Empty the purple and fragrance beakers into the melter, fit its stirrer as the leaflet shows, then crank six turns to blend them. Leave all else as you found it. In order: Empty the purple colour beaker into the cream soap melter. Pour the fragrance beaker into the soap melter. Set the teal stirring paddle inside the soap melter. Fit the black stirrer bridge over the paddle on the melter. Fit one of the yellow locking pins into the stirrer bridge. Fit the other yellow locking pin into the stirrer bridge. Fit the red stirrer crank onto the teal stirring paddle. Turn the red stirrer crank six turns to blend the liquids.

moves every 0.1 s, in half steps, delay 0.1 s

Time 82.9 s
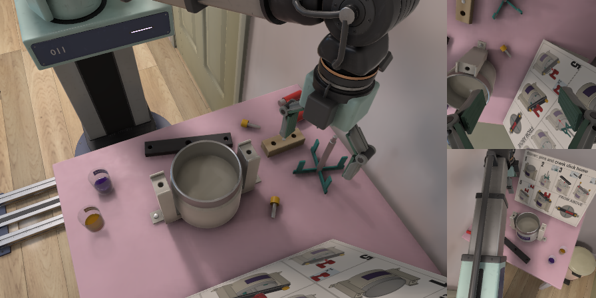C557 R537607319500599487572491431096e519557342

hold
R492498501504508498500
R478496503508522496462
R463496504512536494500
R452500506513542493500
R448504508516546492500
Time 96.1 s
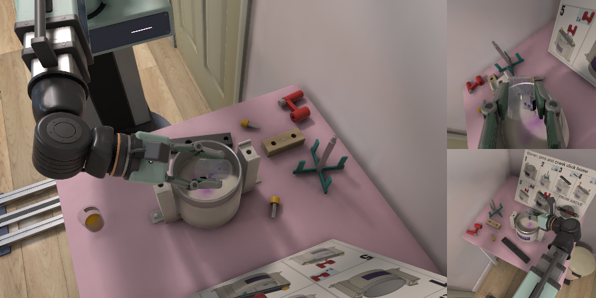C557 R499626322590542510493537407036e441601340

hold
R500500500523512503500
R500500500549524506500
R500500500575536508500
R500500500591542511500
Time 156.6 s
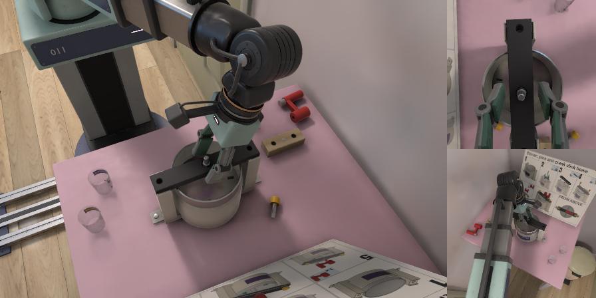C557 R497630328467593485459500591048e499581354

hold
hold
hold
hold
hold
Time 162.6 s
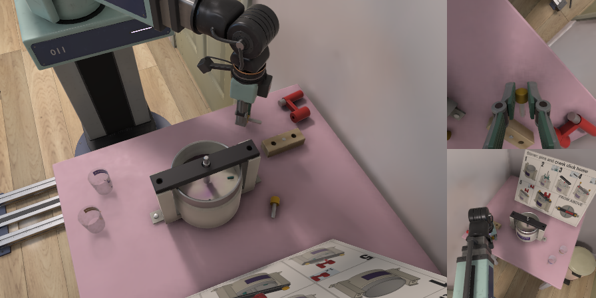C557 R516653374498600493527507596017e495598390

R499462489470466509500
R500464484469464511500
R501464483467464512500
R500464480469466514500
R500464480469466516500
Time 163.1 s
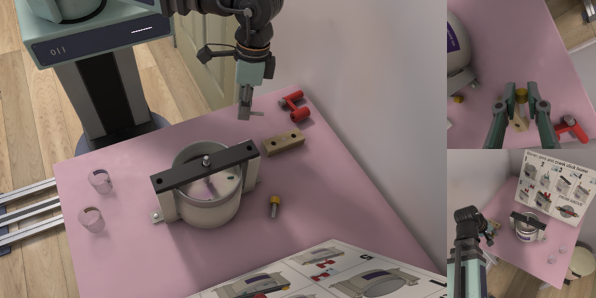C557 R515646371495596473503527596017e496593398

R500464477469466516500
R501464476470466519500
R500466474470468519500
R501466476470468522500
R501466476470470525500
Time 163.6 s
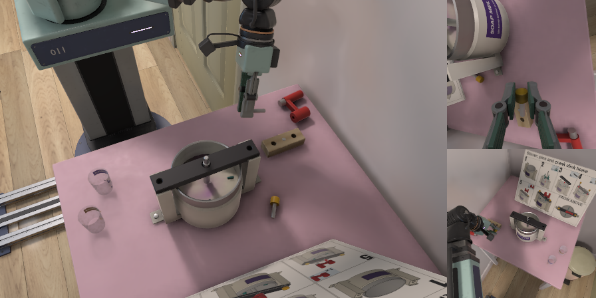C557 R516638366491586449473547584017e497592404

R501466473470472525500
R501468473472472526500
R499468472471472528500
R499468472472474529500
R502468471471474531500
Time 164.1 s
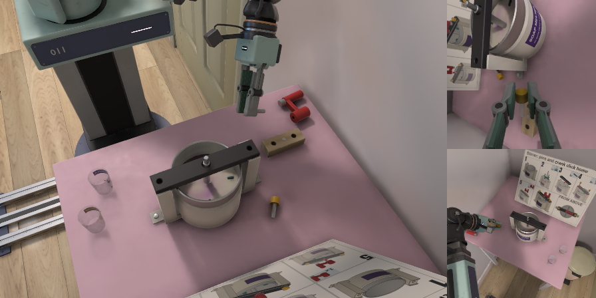C557 R516632361488573432450554567017e499593408

R502470471471476531500
R501470470471476533500
R501470470471478533500
R501470470473480535500
R501470470473482535500
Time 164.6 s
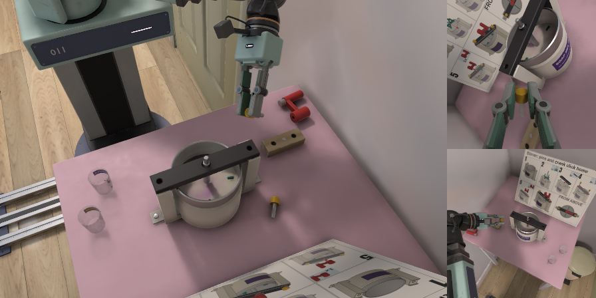C557 R516626354485554417427551546017e500596410

R501472470472484536500
R502472468473484537500
R502474468473486537500
R502474468473488537500
R500476467472488539500
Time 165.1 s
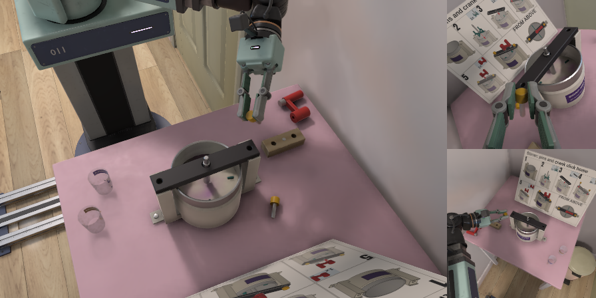C557 R516620348484533407411536528017e502601409

R500478467473490540500
R500478467473492540500
R502484466473494540500
R502492466473496540500
R501506473476498537500
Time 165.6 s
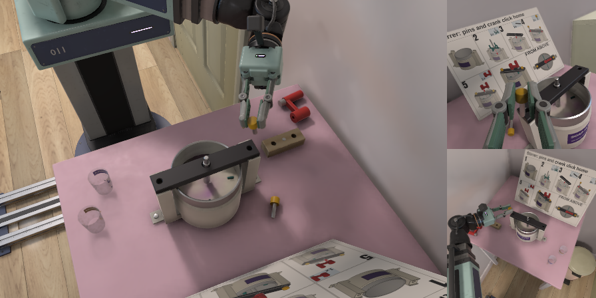C557 R516616340483507402402510518017e503608405

R501518483478498531500
R501518493487500520500
R500512497
hold
hold
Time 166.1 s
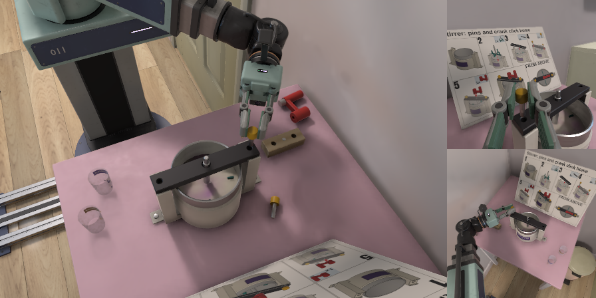C557 R516618338483497402401500517017e503616404

hold
hold
hold
hold
hold
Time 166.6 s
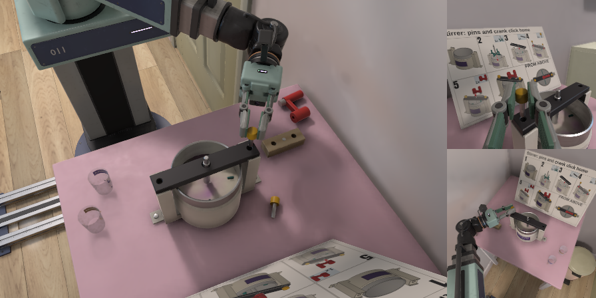C557 R516618338483497402402500517017e503616404

hold
hold
hold
hold
hold
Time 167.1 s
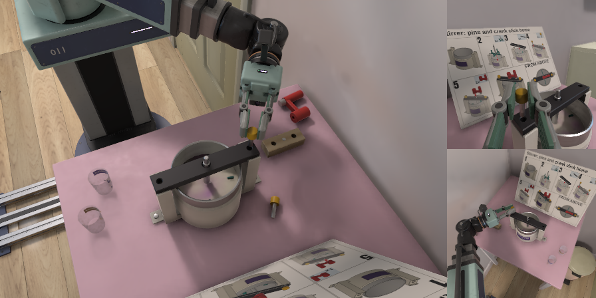C557 R516618338483497402402500517017e503616404

R500506500
R500514500
R500520500
R500524500
R500528500
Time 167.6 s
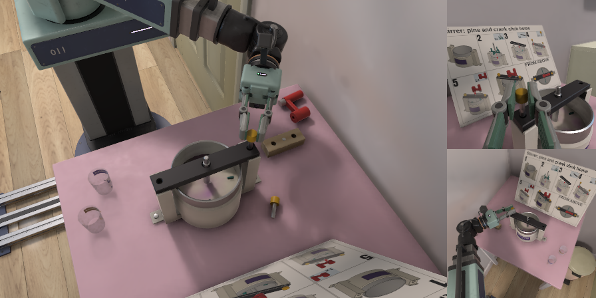C557 R516621338483497402402500517017e503618404

R501532498
R500532500
R500528500
R500518500
hold
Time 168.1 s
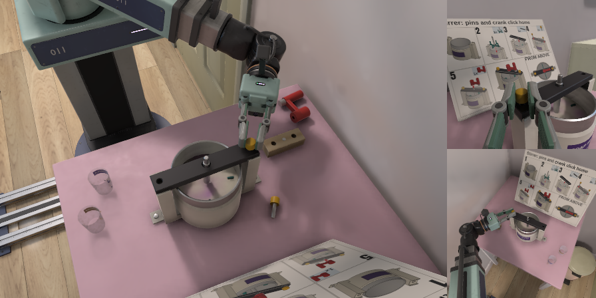C557 R516627338483497402402500517017e503623404

hold
hold
hold
hold
R500500500500500500514
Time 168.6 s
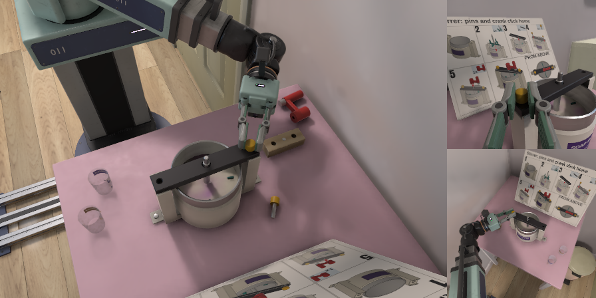C557 R516627338483497402402500517017e504623404

hold
hold
hold
hold
R500486500
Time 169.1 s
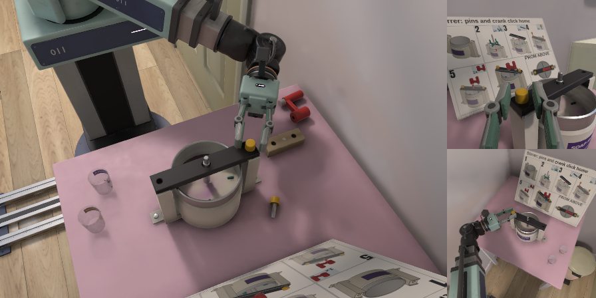C557 R516627338483497402402500517031e504623404

R500470500500500500469
R500468500
hold
hold
hold
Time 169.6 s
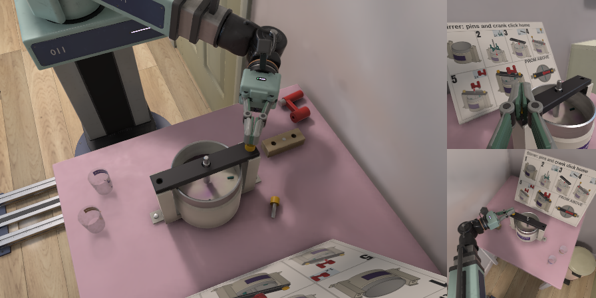C557 R516623338483498402402500517000e503620404

hold
hold
R498504499
R500508500
R500514500
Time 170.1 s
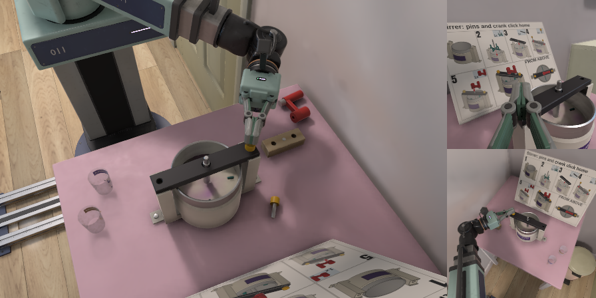C557 R516624338483497402402500517000e503620404

R500518500
R500518500
R501524498
R501526498
hold
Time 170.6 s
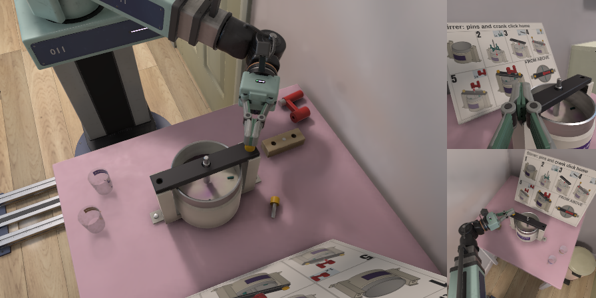C557 R516625339483495402401500517000e503622403

R501524498506500499500
hold
hold
hold
hold
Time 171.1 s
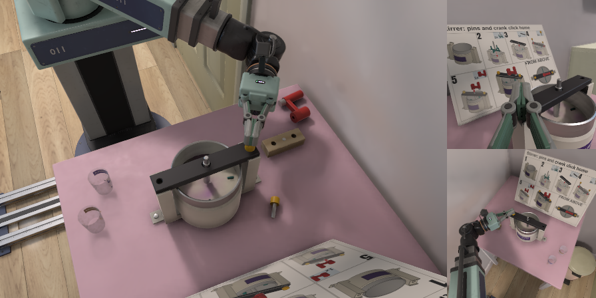C557 R516625339483494402401500517000e503623403

hold
R501516498
R501510498
R501502498
R501496498506500499525
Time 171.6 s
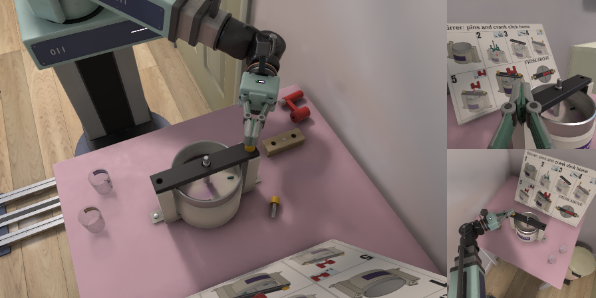C557 R516625339483496402401500517000e503622404

R501494498
R501494498
hold
hold
hold
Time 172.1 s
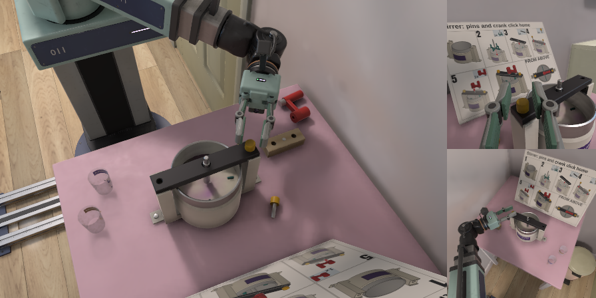C557 R516624338483497402401500517031e503620404

R500502500
R500514500
R499524502
R500524503
R502518501
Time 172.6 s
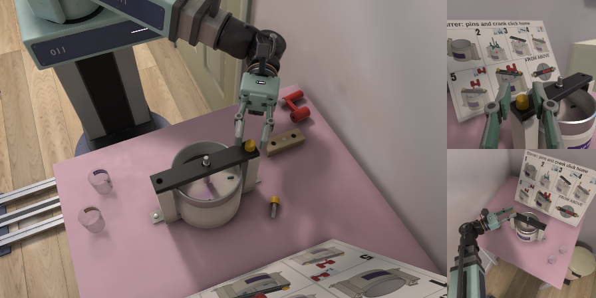C557 R516627339483497402401500517031e503622404

hold
hold
hold
R500500500500500500469
hold
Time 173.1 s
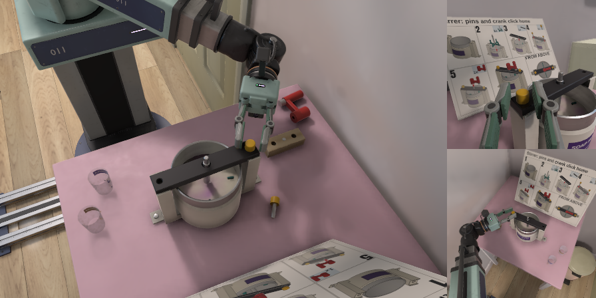C557 R516628338483497402401500517031e504623404

hold
hold
hold
hold
hold
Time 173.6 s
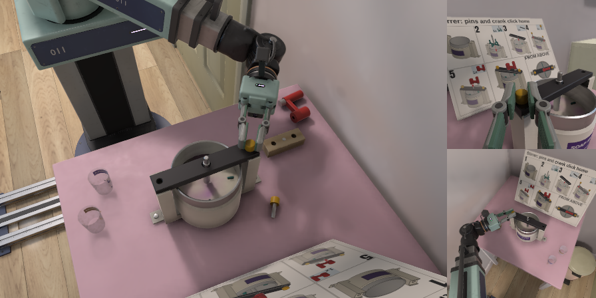C557 R516628338482497402402500518017e504623404

R500498500
R500496500
hold
hold
hold
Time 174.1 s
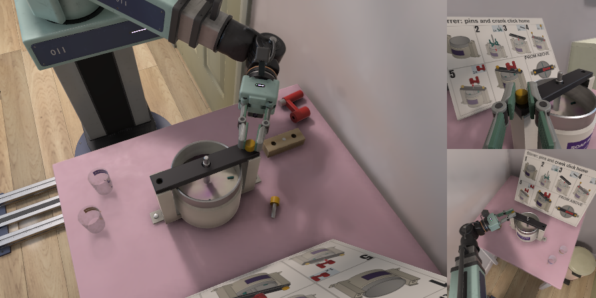C557 R516628338483498402402500517017e503623404

hold
hold
hold
hold
R500496500499500502514
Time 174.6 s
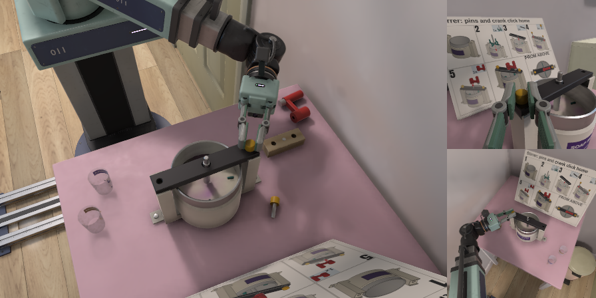C557 R516628338483498402402500517017e503623404

hold
hold
hold
hold
R500502500
